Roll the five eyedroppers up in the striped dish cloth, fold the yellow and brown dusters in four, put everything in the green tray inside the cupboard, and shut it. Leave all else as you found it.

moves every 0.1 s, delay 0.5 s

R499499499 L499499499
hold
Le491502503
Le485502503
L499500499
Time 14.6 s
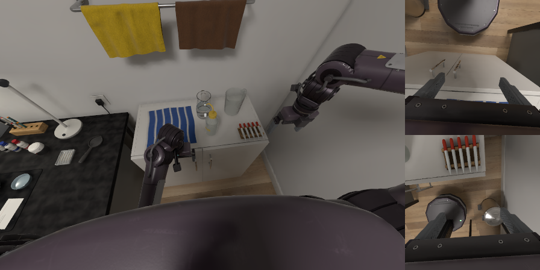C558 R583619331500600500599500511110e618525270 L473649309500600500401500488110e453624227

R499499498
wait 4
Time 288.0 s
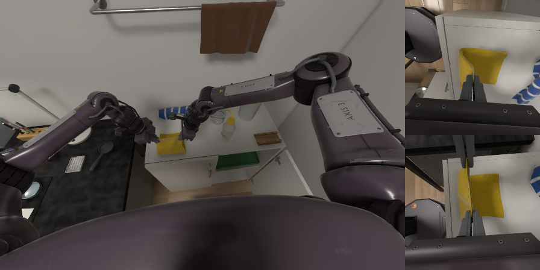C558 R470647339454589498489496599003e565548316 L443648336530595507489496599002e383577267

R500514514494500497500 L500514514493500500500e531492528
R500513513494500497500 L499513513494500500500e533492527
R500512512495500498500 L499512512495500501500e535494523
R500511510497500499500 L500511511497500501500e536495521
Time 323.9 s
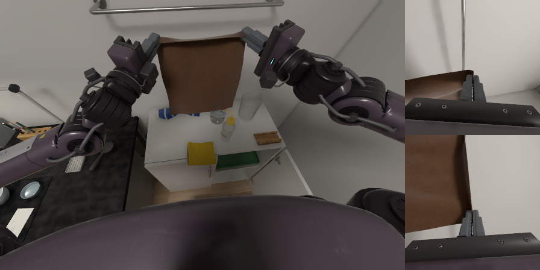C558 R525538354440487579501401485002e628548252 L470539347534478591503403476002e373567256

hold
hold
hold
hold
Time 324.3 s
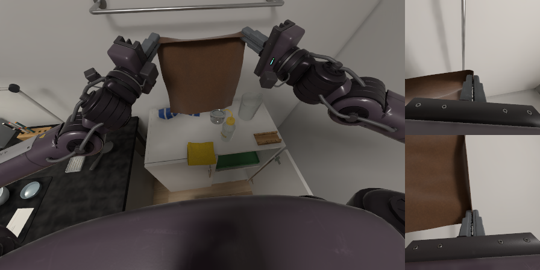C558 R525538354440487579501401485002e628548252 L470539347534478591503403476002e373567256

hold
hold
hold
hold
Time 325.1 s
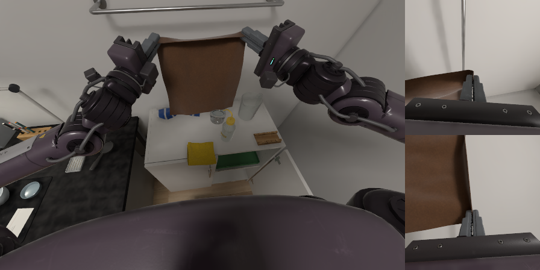C558 R525538354440487579501401485002e628548252 L470539347534478591503403476002e373567256

hold
hold
hold
hold
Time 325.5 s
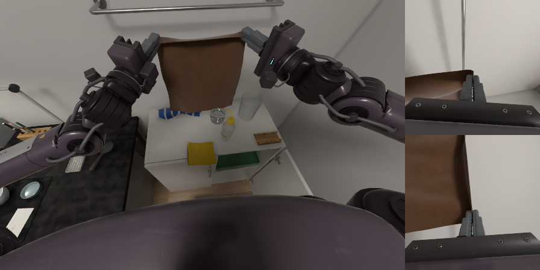C558 R525538354440487579501401485002e628548252 L470539347534478591503403476002e373567256

hold
hold
R491500499496499500500 L490500499497500500500
R481502500492497500500 L480501500493500499500
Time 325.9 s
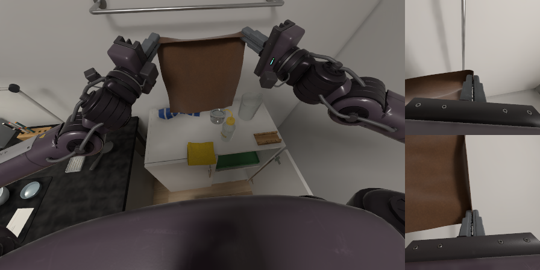C558 R525538354440487579501401485002e628548252 L470539347534478591503403476002e373567256

R472504501489496499500 L471504501489500499500
R467506502487495498500 L466507501487500499500
R466508502485494498500e486507543 L464509502485501498500
R468510502484493499500 L465510502485500498500
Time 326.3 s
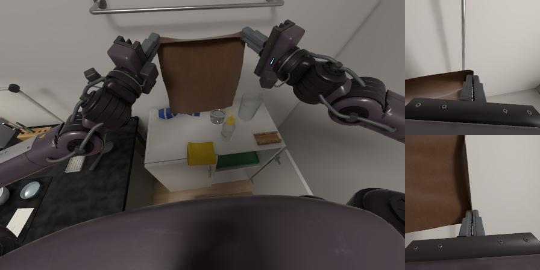C558 R525538354440487579501401485002e628548252 L470539347534478591503403476002e373567256

R471511501484493499500 L469512501485500498500
R474513500484494498500 L474514501484500498500
R478517500483497498500 L477517500485498499500
R481522501483500498500 L479520500486496500500
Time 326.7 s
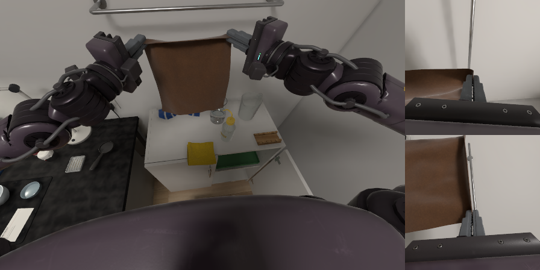C558 R514540355435500576501400501002e625552265 L459540348534491594502401490002e368557243

R482527501483501497500 L481526499486495501500
R482532501483501497500 L482531499486494501500
R484535500483501497500 L484534499486494501500
R486535499483501497500 L486535499486495501500
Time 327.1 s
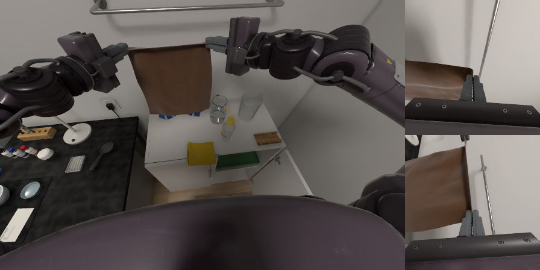C558 R501546356428519567498403525002e618554281 L445546349535511593498401513002e367551232

R489532498483501498500e484499515 L489533499486495501500
R493528498483501498500e485499513 L492529499486496501500
R497520497484502499500 L495521501488497502500e503504524
R499514496485503500500 L499515502491499504500
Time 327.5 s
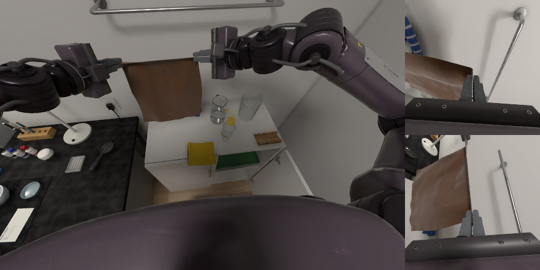C558 R491560357429540558494415552002e607555295 L435560350527533590497407536002e367550232

R500510495486505502500 L502510503493502507500
R501509493487506503500 L503509504494503508500
R501507492487506503500 L503507506495503508500
R501506490486506502500 L504506508495504508500
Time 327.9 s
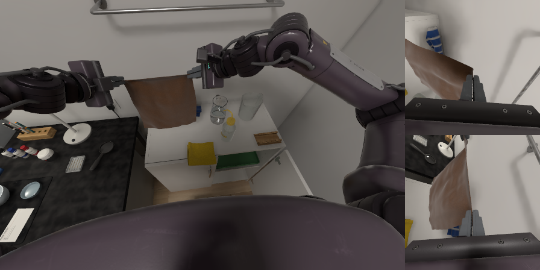C558 R487572357432555548493429570002e602555300 L431572350521550584495415552002e367552236

R501506489486506502500 L504507509495504508500
R502506488487507503500 L504506509495503508500
R502506486486507503500 L505505509495503508500
R502505485486506503500 L507505509495504508500
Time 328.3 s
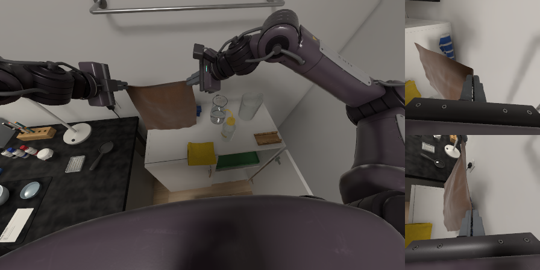C558 R486578355433563540500446584002e599556302 L430578352517561577503421562002e369553246

R502504485487506503500 L507506509495504508500e512493525
R502504485487506503500 L507504509495503508500e512488522
R502504485486506503500 L507503509495503507500e511486522
R501505485486506502500 L507505507495504507500e513486520
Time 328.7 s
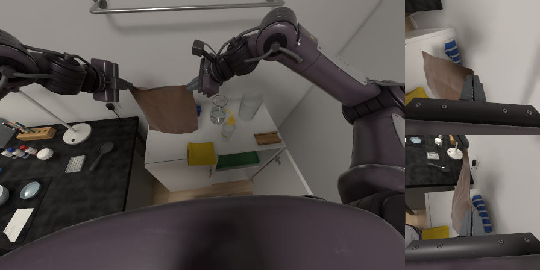C558 R486581351434568533510465593002e598556303 L432581356513569571516427567002e372554257

R501506485487506502500 L507505506495504508500e513485518
R501503487487506503500 L506502505496504508500e514484518
R501502489489506503500 L507501504496505507500e512484514
R501503490491506502500 L509503502497507506500e510487511
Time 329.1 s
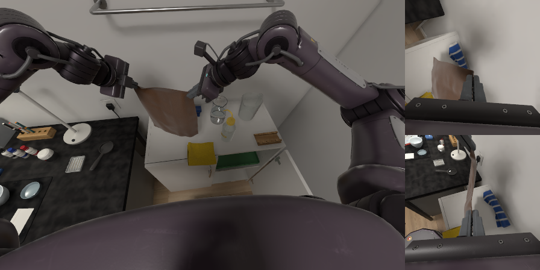C558 R486585344434571525521486597002e598558302 L434585361509575565528435571002e377552267

R500502491492506501500 L509502503498508506500e509485508
R500502491493506501500 L509503502498509506500e510487509
R499502491494506501500 L510503503497510506500e511486509
R499502492493507501500 L511503503497510506500e512485509
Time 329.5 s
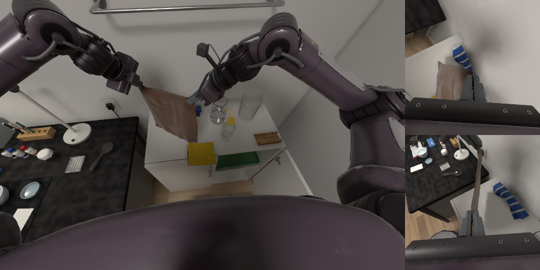C558 R487585339433573516530507595002e598559302 L437586364503581559539445574002e382544274

R499503492493507501500 L512503503498509506500
R499502492494506501500 L512502502498509506500
R499502491493506501500 L512502502498510506500
R499502491493506501500 L513502502498510505500e513493510
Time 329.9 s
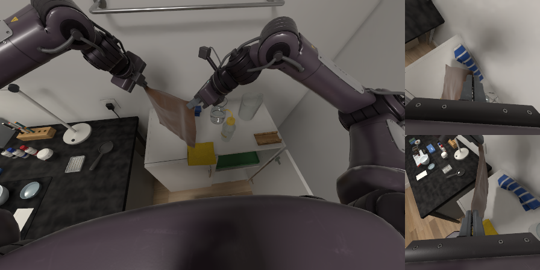C558 R487587335433573513539519590002e598561302 L441588366502583555552452570002e386538278

R498502491493506501500 L513503502498510505500e515487509
R498502491493507501500 L513502502498510506500e516489510
R498502491493507501500 L514502502497509506500
R498501491493506501500 L515502502497509506500
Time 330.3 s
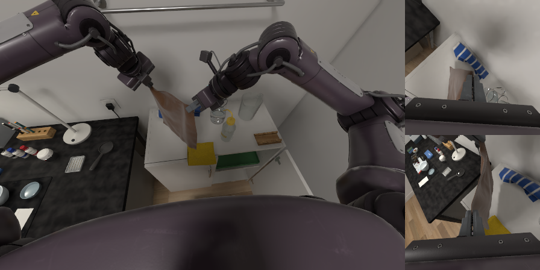C558 R486588332433573512548530583002e598562301 L446589368502586551568461562002e392533283

R498501491493506501500 L515502502498510506500
R498502491493506501500 L515501502498510506500
R497502491494506501500 L515501501498510506500e520491509
R497502491494506501500 L515501501498510506500e522486507
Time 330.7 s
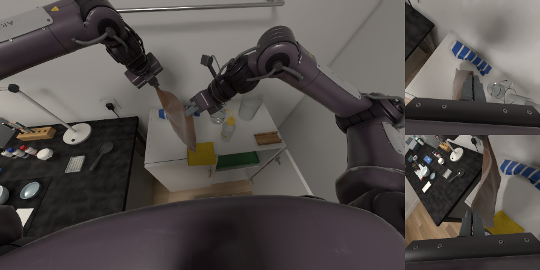C558 R485590329433574511554538575002e598563301 L451591369503588548578468554002e396529285

R497501490493507501500 L516501501498509505500e524485507
R497501490493507501500 L517501501497509505500e525487507
R497502491493506501500 L517500501498510506500e525492508
R497502491493506501500 L516500501498510506500e524496508
